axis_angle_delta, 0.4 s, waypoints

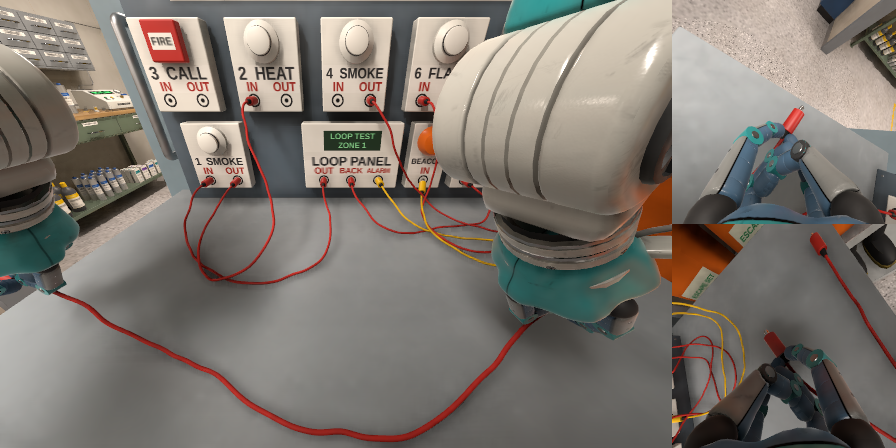R 309 -218 68, 18 -60 -78, -18 76 -63, 0, tips 0 23 79, 10 0 124, 0 -5 96, -7 0 123. L 342 342 68, 16 60 -78, 19 76 63, 0, tips 0 -24 79, 8 0 124, 0 5 96, -8 0 124. Base. Head 0 32. Camera 166 0 246, 85 0 -53, 0 -100 0

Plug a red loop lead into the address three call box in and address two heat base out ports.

right position: 6.6 9.1 4.7; rotation: 0.08 -0.07 0.99 24.3; thumb: 0.0 -0.1 0.4; index: -1.0 0.0 -0.6; middle: 0.0 -0.6 -1.0; ring: 1.0 0.0 -0.5
left position: 6.1 -0.6 4.3; rotation: 0.02 0.00 -1.00 22.7; thumb: 0.0 0.0 0.4; index: -1.0 0.0 -0.5; middle: 0.0 0.6 -1.0; ring: 1.1 0.0 -0.6
base: 0.0 0.0 0.0
